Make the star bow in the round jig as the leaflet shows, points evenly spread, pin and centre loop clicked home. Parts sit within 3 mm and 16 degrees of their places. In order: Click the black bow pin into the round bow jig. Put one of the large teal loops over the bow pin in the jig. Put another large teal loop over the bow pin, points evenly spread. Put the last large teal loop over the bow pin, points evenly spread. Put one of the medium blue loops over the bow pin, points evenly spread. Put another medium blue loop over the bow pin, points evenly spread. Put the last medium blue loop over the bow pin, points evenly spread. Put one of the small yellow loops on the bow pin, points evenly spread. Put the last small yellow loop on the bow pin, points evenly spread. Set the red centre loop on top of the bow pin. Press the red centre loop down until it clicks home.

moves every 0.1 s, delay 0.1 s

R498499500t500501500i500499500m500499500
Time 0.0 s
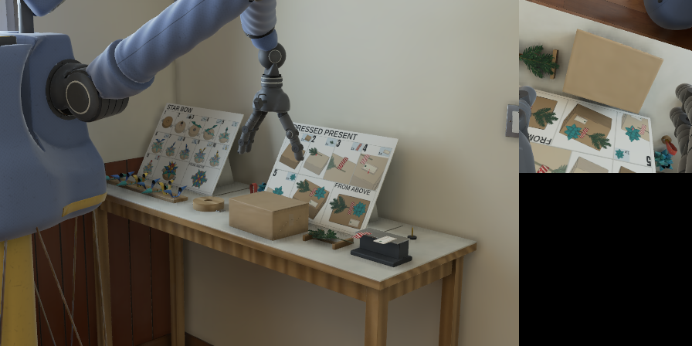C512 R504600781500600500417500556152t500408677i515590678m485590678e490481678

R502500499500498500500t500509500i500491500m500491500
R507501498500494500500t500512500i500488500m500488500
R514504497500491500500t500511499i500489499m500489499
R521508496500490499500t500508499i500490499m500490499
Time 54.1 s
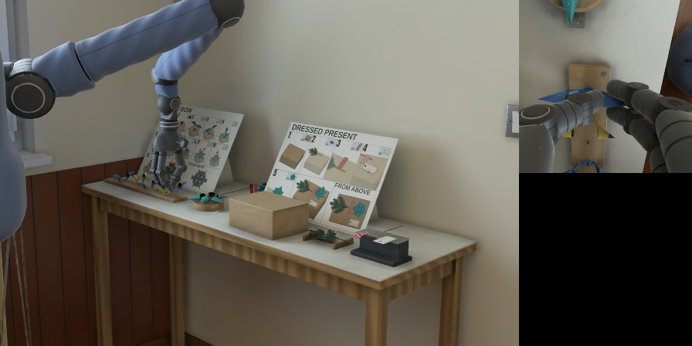C512 R422643860499600499428499430001t500488677i515510678m485512678e468499780

R508470493500513500500
R519474486500518500500
R528481481500523500500
R534490478499526500500
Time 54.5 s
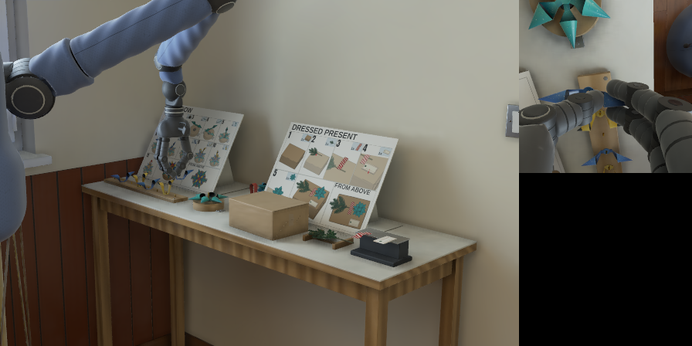C512 R426632857499600499416499445001t500488677i515510678m485512678e464489771

R534496478499528500500
R531498480500528500500
R527499482500527500500
R522500484500525500500
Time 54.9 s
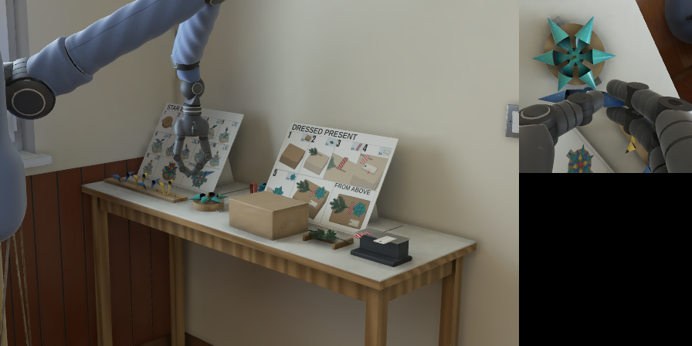C512 R443629848498600500401498489001t500488677i515510678m485512678e461484757

R517503488500523499500
R510507493500520499500
R504510496499515500500
R501508499500507500500
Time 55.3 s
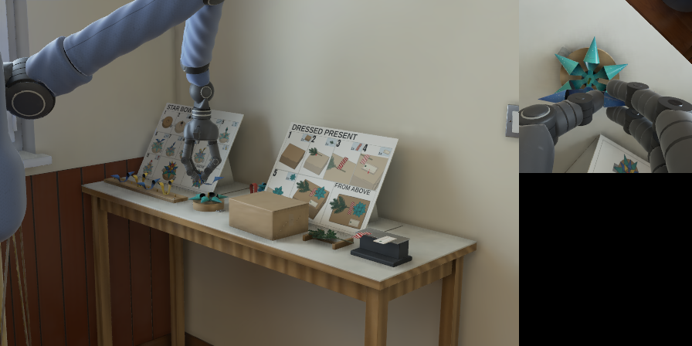C512 R449631843498600501402498519001t500488677i515510678m485512678e461484751

R500504499
hold
hold
hold
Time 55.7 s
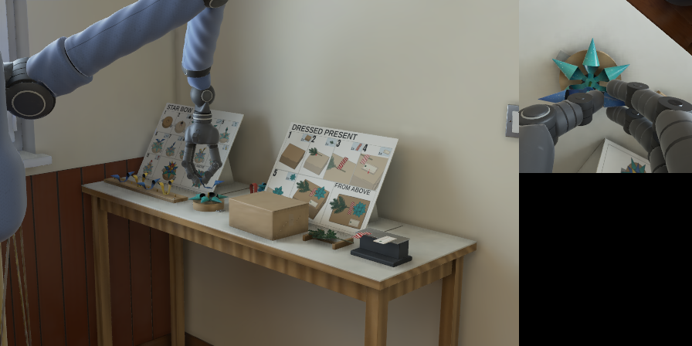C512 R450634843498600501403498525001t500488677i515510678m485512678e462485752

hold
R499500500498501498500
R498501500497502496500
R498502501497501495500
R498504501498501495500
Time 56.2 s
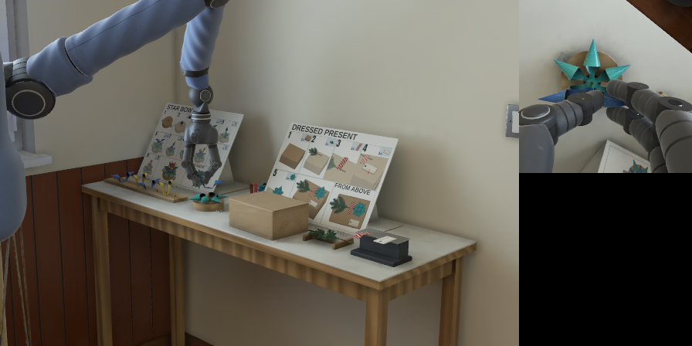C512 R450634843501600498404501527001t500488677i515510678m485512678e462486755

R498506500499501497500
R499507499
R499509499
R499510499
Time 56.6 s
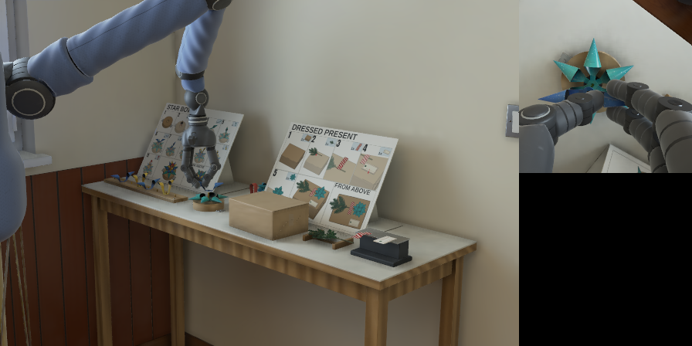C512 R450638843506600496404506528001t500488677i515510678m485512678e463487759

R499507499
R499504499
hold
hold
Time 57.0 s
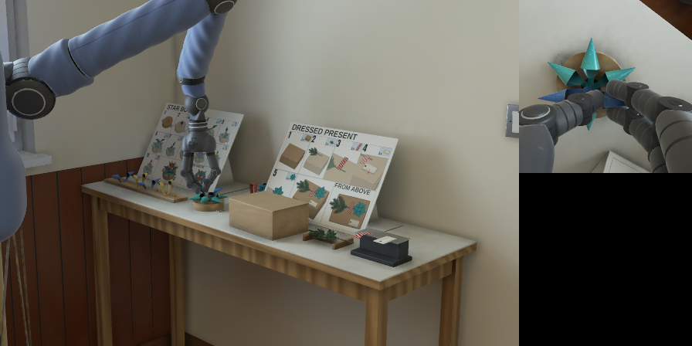C512 R450641843505600496404506528001t500488677i515510678m485512678e464489761

hold
Rt500501500i500500499
R498498500t500496500i500505500m500504500
R496498500t500490500i500510500m500509500
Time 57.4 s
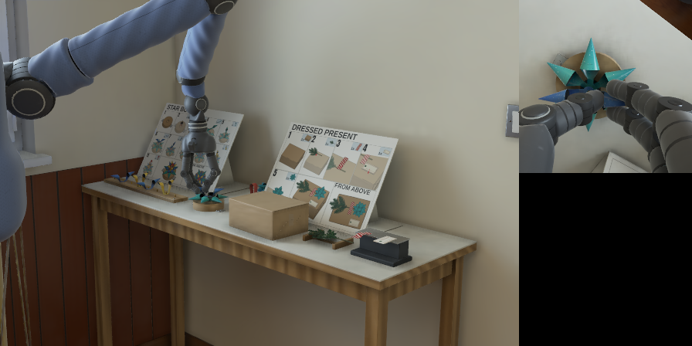C512 R449642843506600496404506528001t500488677i515510678m485512678e464490761

R496496500t500489500i500511500m500510500
R497493500
R498490499
R498484499
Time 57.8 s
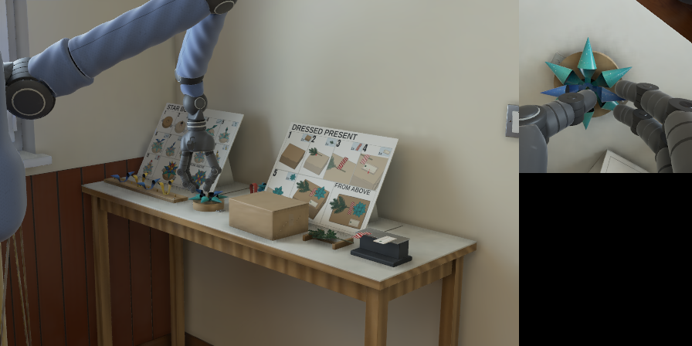C512 R448641844506600496404506528020t500478677i515520678m485520678e464489761

R497480501
R487484509500497500500
R477489518500493501500
R470495525499487501500
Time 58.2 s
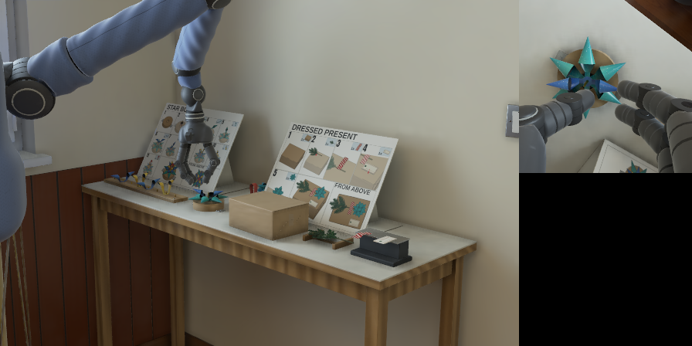C512 R446634846506600497404506526024t500476677i515522678m485522678e463486760

R464499530500482501500
R457500534500477502500
R455500536500475502500
R459500533500477502500
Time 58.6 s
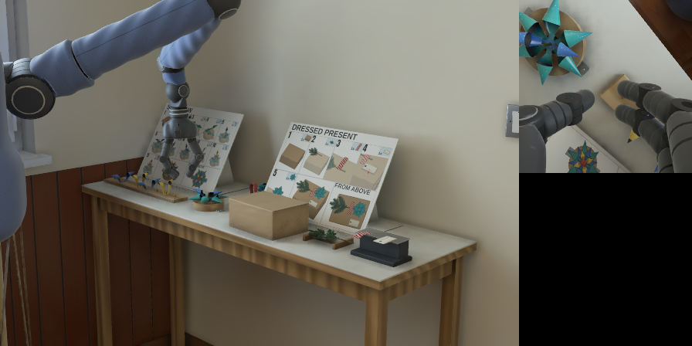C512 R433633857505600497400505505024t500476677i515522678m485523678e466495774

R463500529500479502500
R468499525501481502500
R476499519501485502500
R482498513501489501500
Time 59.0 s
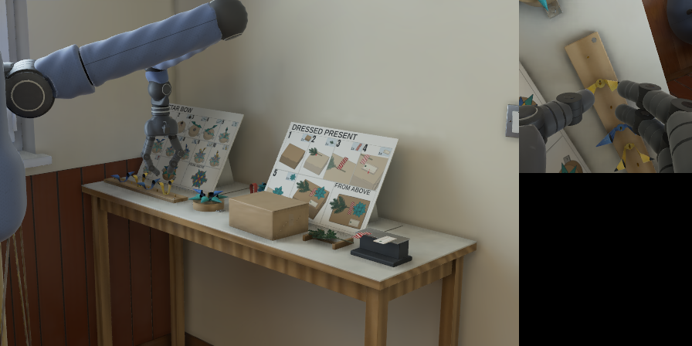C512 R414633872502600498406501467024t500476677i515522678m485523678e470509791

R483498511500490501500e503521516
R483499512500490501500e504526516
R484500512500490501500e501517516
R484500512500489501500e494495518
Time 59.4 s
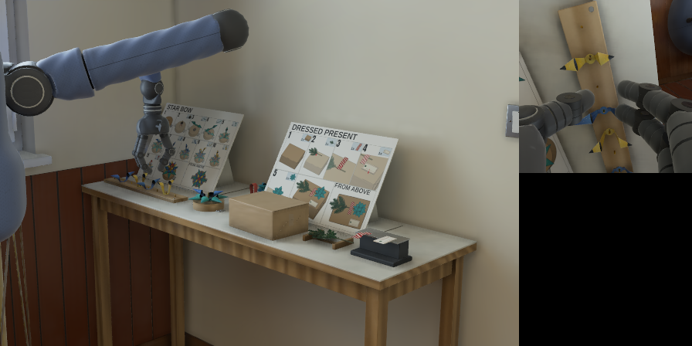C512 R407633879501600498412500452024t500476677i515522678m485523678e470518799

R484500512501489501500e487477519
R483501513501489501500e484471519
R485504511501489501500e486479518
R489511508501491501500e492495515
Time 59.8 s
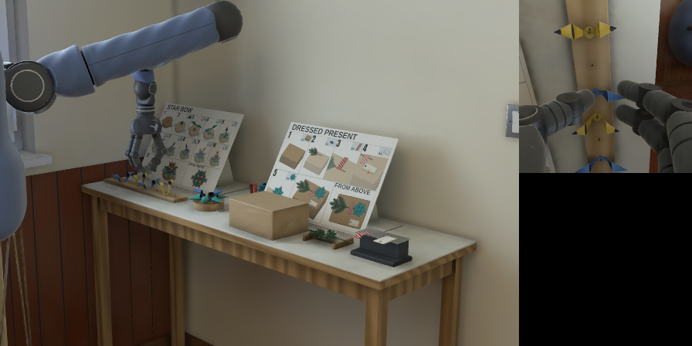C512 R400635884500600498422499438024t500476677i515522678m485523678e464508809

R493515505501494501500
R496513502
R499506500
R499501499
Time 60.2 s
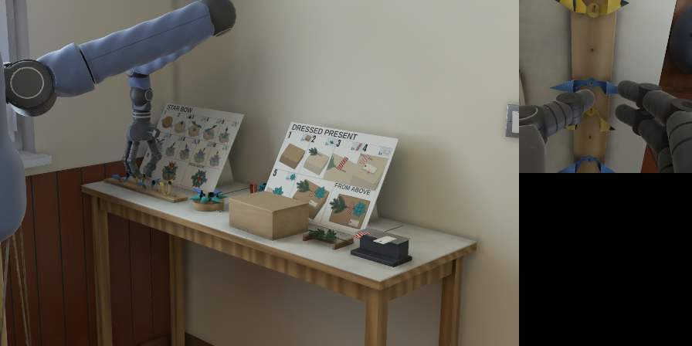C512 R396640887500600498428499430024t500476677i515522678m485523678e461506815

hold
hold
hold
R499501498
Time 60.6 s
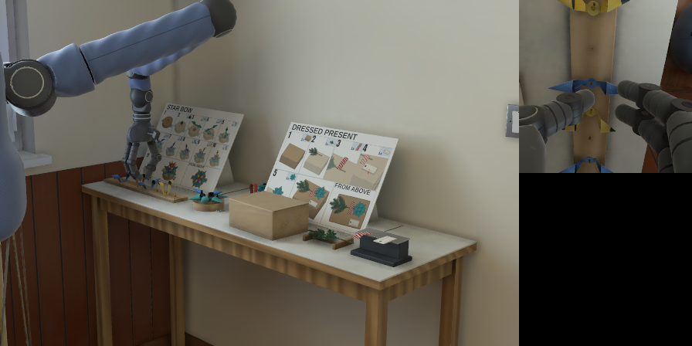C512 R396641887499600499428499430024t500476677i515522678m485523678e461507815

R499503497
R499506497
R500509497
R500509498
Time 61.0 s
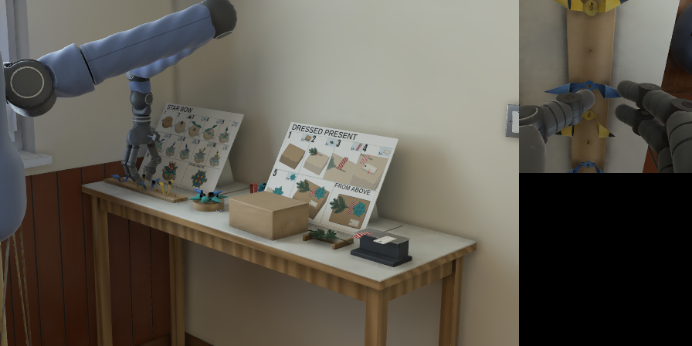C512 R396644887499600499428499430024t500476677i515522678m485523678e461508815

R499507499
R499505499
R499502499
R499500499
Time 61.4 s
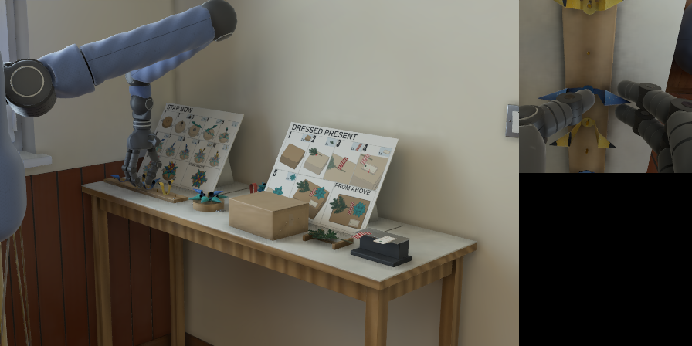C512 R396647886499600499428499430024t500476677i515522678m485523678e462510817

hold
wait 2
Rt500506500i500495500m500495500
hold
Rt500506500i500495500m500495500
